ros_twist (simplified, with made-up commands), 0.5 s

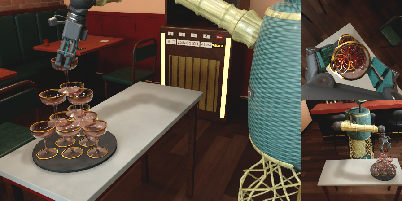R 839 -81 358, 35 7 -93, 19 -98 0, 102. Base. Camera 464 916 621, 7 -92 -38, -100 -6 -2

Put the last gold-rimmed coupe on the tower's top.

twist: {linear: {x: 0.001, y: -0.001, z: 0.029}, angular: {x: 0.00, y: 0.00, z: 0.00}}
gripper: {position: 0.102}
cmd_vel: {linear: {x: 0.000, y: 0.000}, angular: {z: 0.000}}
